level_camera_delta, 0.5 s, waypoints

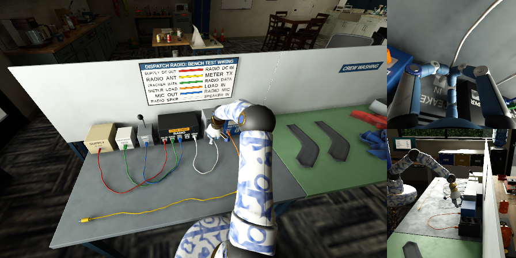R 115 687 663, -5 97 23, -98 -1 -18, 1, tips 0 -13 133, 2 2 133, -8 5 132. Base. Head -10 42. Camera 721, 0 67 74, 100 0 0

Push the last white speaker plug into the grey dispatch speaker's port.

R498500507512500502499t500513491i483490484m514491487 B500500500
